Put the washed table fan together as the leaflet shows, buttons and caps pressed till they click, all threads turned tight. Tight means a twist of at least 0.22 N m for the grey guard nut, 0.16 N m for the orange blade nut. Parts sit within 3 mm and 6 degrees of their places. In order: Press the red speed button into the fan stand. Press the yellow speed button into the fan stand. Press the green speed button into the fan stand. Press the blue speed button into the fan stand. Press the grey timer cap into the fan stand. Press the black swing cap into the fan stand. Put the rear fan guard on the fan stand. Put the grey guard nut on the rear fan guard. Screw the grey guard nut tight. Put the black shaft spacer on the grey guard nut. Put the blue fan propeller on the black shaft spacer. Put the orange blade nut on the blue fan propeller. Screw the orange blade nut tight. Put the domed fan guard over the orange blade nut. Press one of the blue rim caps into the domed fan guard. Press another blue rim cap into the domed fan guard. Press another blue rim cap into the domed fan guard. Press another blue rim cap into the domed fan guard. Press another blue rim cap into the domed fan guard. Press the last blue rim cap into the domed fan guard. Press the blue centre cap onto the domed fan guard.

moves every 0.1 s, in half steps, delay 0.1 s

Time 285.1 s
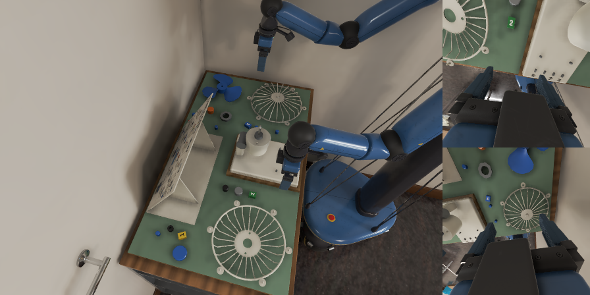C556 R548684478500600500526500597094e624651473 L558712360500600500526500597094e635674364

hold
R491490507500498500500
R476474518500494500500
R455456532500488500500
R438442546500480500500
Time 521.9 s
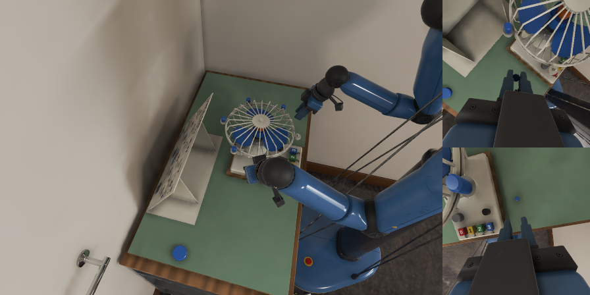C556 R582710429467594510530500596022e676671400 L528691355487585551597500524015e604677309

R500476500e504462500 L502476500e506464499
hold
L500498500
hold
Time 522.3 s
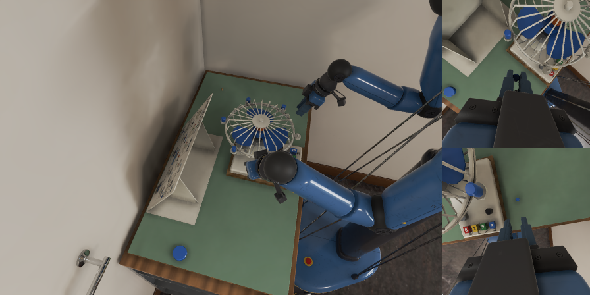C556 R582706429467594510530500596022e676666400 L528687355487585551597500524015e605672308

hold
hold
L521498514
L545498530
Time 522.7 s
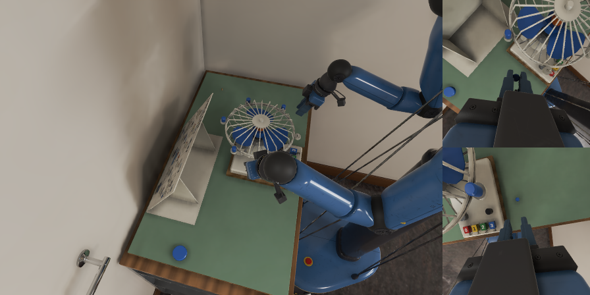C556 R582706429467594510530500596022e676666400 L528687355487585551597500524015e605672308

L566498544
L579498551
L566498544
L545500530
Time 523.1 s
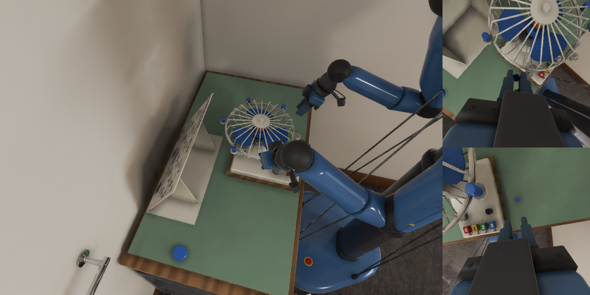C556 R582706429467594510530500596022e676666400 L541687364487585551597500525015e615673306

L521500514
hold
hold
hold
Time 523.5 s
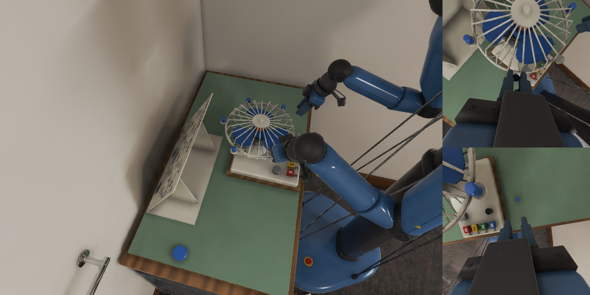C556 R582706429467594510530500596022e676666400 L547687368487585551597500525015e618673304

L500500500
L498504500
L496508498
L496508498
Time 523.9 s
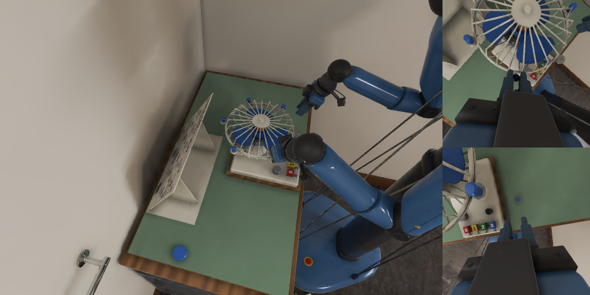C556 R582706429467594510530500596022e676666400 L547687368487585551597500524015e618673304

L496510500
L498512500
L500510500
L502510500
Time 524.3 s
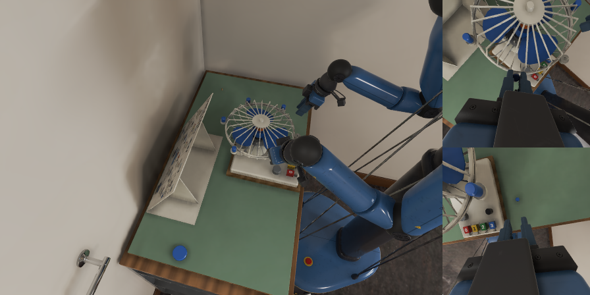C556 R582706429467594510530500596022e676666400 L546690368487585551597500524015e618673304

L502510500
L500510500
L500510500
L500512500
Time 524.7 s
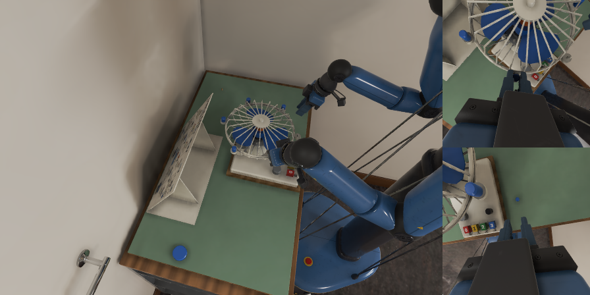C556 R582706429467594510530500596022e676666400 L546692368487585551597500524015e619672304

L500512500
L498516500
L498516500
hold
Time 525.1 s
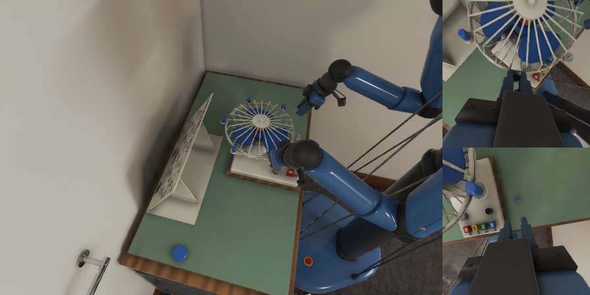C556 R583706429467594510530500596022e676666400 L546693367486584552597501524015e620672303

hold
R486520503500500502506 L498508500
R475544508502500504500 L498502500498500498510
R461566514505498512500 L498500500498500498508
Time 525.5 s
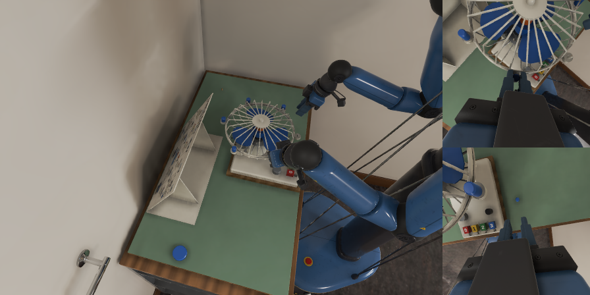C556 R581709430466594510530500596022e676666400 L546693367487584552597500524015e620672303

R451582517506498522500 L498498500
R452588519506498524500 L498486500
R455582516506498522500 L500472500
R465564513506498516500 L500470500
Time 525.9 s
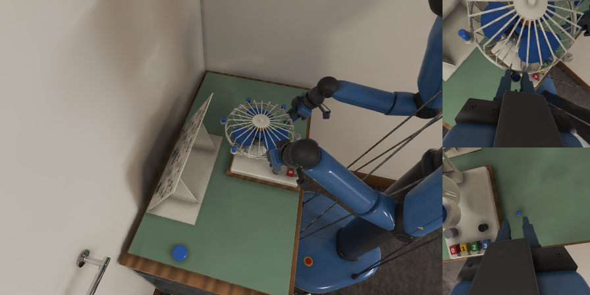C556 R571727433454588513528500596028e673667400 L546691367487585551597500524023e619673304

R479542508 L500474500
R490520505 L500484500
hold
hold
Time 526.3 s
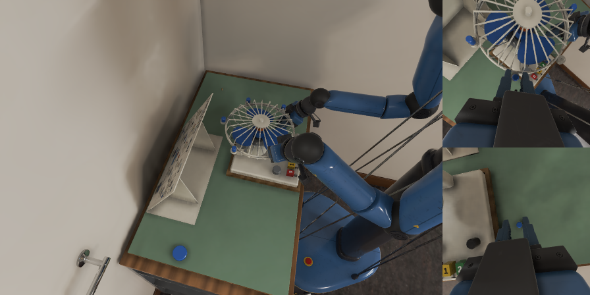C556 R566735435449585515527500596028e670668401 L546686367487585551597500524023e617673305

hold
hold
R504516500
R506532501
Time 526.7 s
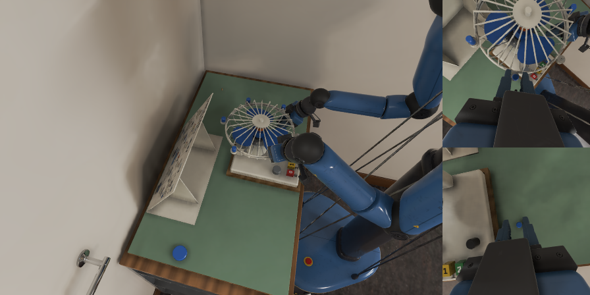C556 R567735435449585515527500596028e670668401 L546686367487585551597500524023e617673305

R504542502
R502544502
R500534500
R500520500500500500472
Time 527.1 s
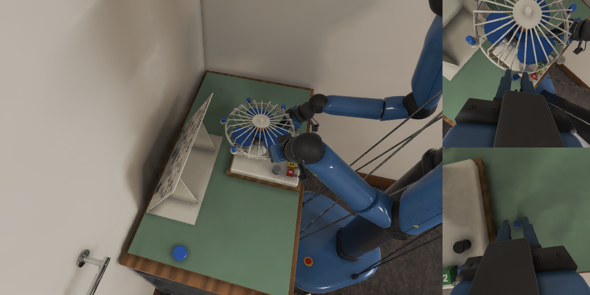C556 R567743435449585515528500596028e669669401 L546686367487585551597500524023e617673305

R500510500
R500502500
hold
hold
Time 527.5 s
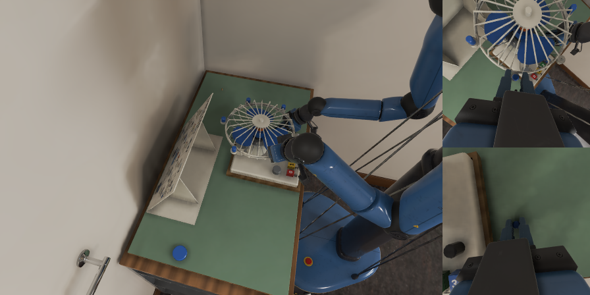C556 R567746435449585515528500596015e668669401 L546686367487585551597500524023e617673305

hold
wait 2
R500474500
R502444496
R506418481
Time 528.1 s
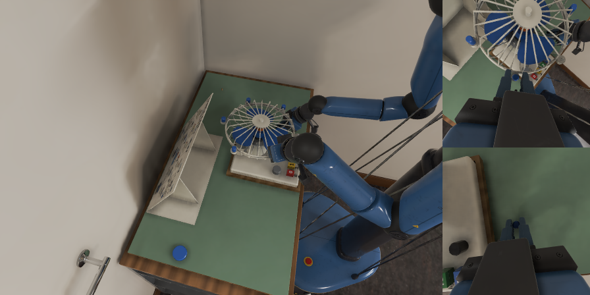C556 R567742435449585515528500596015e669669401 L546686367487585551597500524023e617673305

R513402463
R520400440
R527408423
R528412419
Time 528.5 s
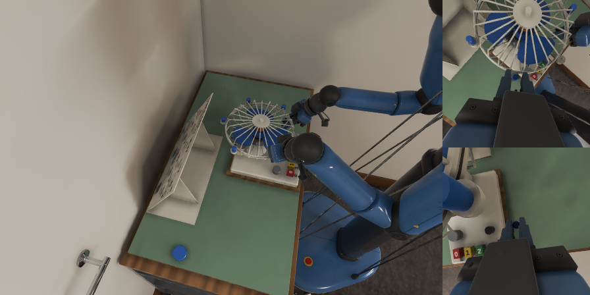C556 R571721425449585515528499596015e678666403 L546686367487585551597500524023e617673305

R528410419500500498500
R524408419500500496500
R514408418500498496500
R494414418
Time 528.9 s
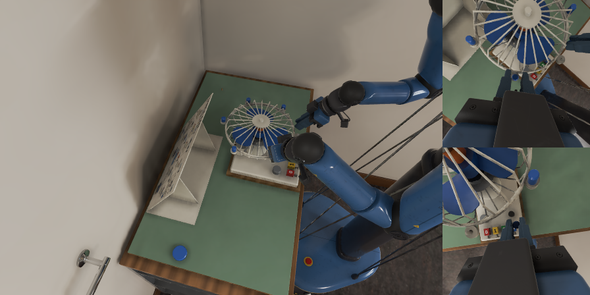C556 R577698405451586515527499596015e680664423 L546686368487585551597500524023e617673305

R478426418
R467450433500500502500
R465474453498500504500
R478488476
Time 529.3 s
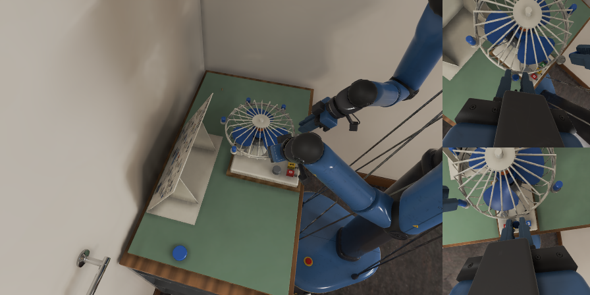C556 R571687391450585515527499596015e662670422 L546686367487585551597500524023e617673305

hold
hold
hold
hold
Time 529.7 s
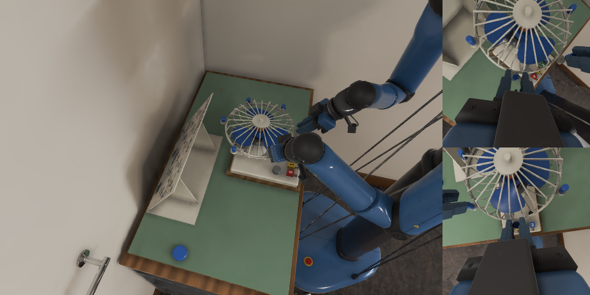C556 R571686390449585514527500596015e661670421 L546686368487585551597500524023e617673305

hold
R500502498
R502508500
R504510502
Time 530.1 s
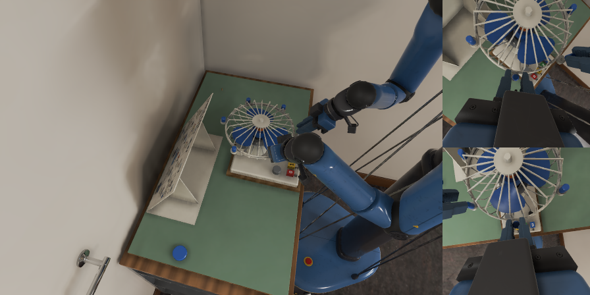C556 R570687390449585514527500596015e661670421 L546686367487585551597500524023e617673305

R504510502
R502510502
R500512502
R500512500 L500500500
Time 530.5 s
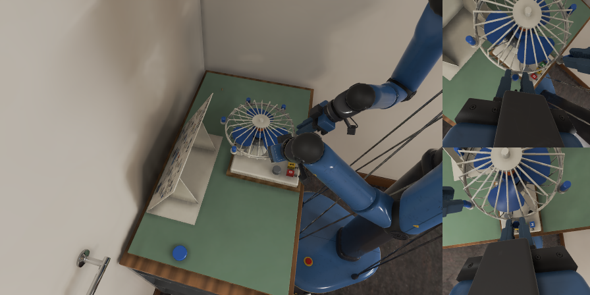C556 R571689390449585514527500596015e663670422 L546686367487585551597500524023e617673305

R500510498
R500510500
R500510500
R500510500
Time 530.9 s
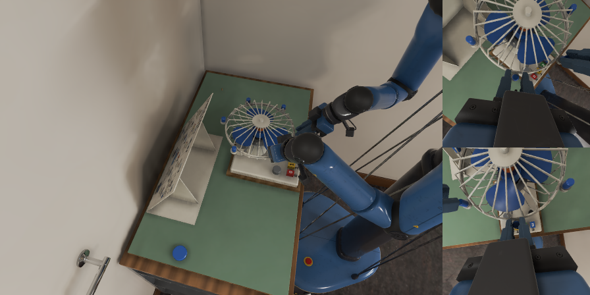C556 R571692390449585515527500596015e664670423 L546686367487585551597500524023e617673305

R500510500
R500514500
R500516500
R500516500
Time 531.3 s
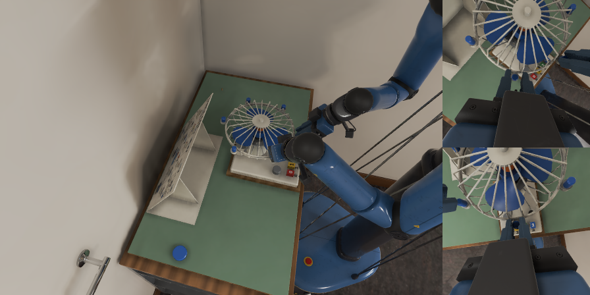C556 R571693390448584515527500596015e664669423 L547686368487585551597500524023e617672305

hold
R498500500500500498500
hold
hold
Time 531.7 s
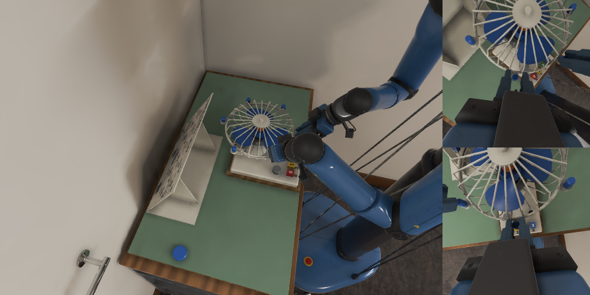C556 R571693390449585514527500596015e664669423 L546686367487585551597500524023e617673305

hold
hold
hold
R500500500500500498500 L482504482498496498539
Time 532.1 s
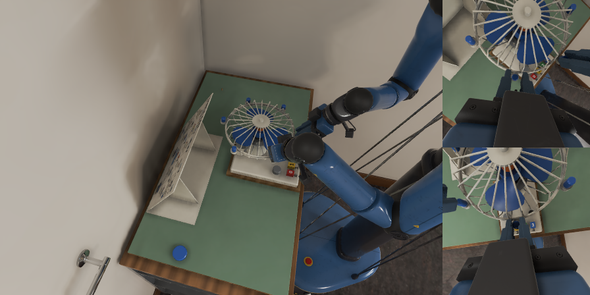C556 R571693390448584514527500596015e664669423 L546686367487585551597500524023e617673305

R500500500500500498510 L464508459498492496500
R500500500502500500507 L444512439497486494500
R500496500 L428518422495478492500
R500476500 L420526419495472494500
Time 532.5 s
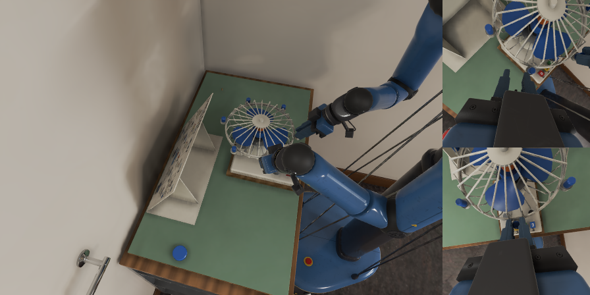C556 R571692390449585515527500596020e664669423 L535689355486587548594496535043e612673307

R502454502 L416534424498468498500
R507454511 L415542430498464500500
R513472527500502502500 L414550436498460502500
R521508552500502504500 L412558442498456504500
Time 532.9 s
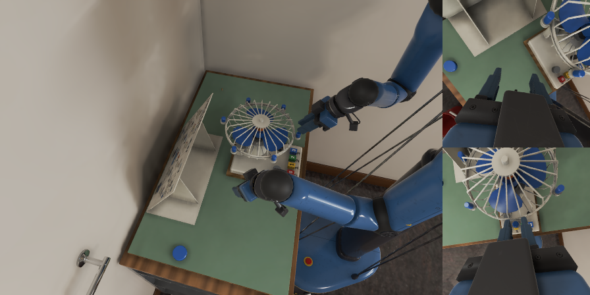C556 R572684392449584515527500596022e662670422 L518696341476587543583495555062e608672307

R525540576503500508500 L412560446499454506500
R523554590503500512500 L415562450499454506500
R517554595503502514500 L419560449499454506500
R514550587503502512500 L425556451499456506500
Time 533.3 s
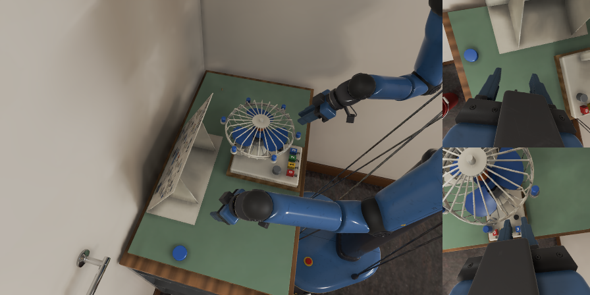C556 R576693409444581516528500596022e681664424 L499710329461586532561498580062e602672307

R511544577503502510500 L429550453498458504500
R508540568 L427550453498458504500
R507534556502500504500 L421554447498456504500
R506522540502500504500 L418556444500456502500
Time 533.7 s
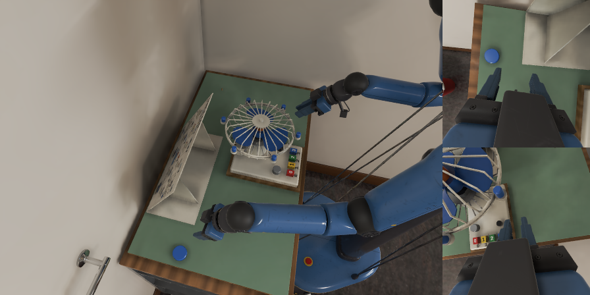C556 R579702426439577518529500596022e693658404 L483722318451585517532499595062e593670307

R504510520 L418554444500460502500
L429548451498466502500
L448536465498478500500
L470522479500488500500
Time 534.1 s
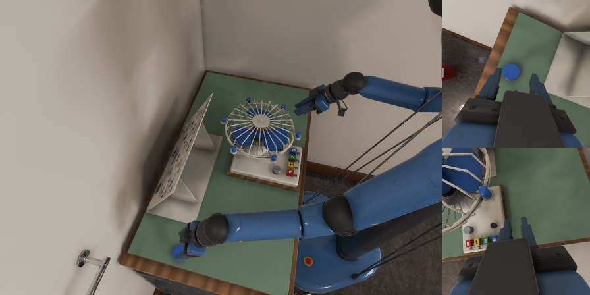C556 R579704429438576519529500596022e692657396 L465734306448585503504500600062e574663306

L487508491
hold
hold
hold
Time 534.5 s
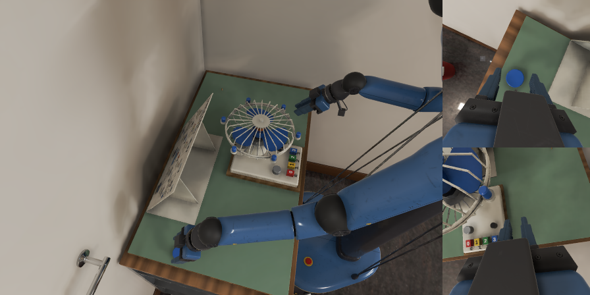C556 R579704429438576519529500596022e692657396 L464735304447585502502499600062e571662305

L500516502
L500532504
L500542502
R500500500 L500544500
